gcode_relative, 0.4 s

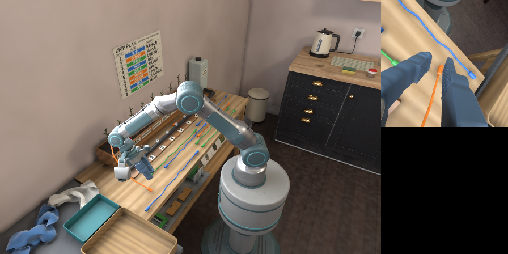R 498 169 92, -52 5 -85, -18 97 17, 24. Base. Camera 92 916 1001, 21 -77 -60, -97 -25 -1

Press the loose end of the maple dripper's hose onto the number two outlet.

G91 G1 X-8.8 Y15.2 Z-37.9 A-3.0 B4.8 C-3.9 S24.2
